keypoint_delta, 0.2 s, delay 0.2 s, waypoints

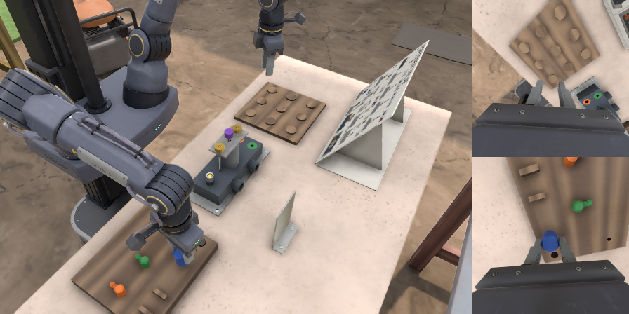R -110 731 391, 0 100 0, -74 0 67, 34. L 103 630 952, 0 100 0, 22 0 -98, 31. Base. Camera 806, 1 73 68, 100 -1 0

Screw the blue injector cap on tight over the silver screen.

R516478566501500533498500467 L500500500499500500501500500 B500500500
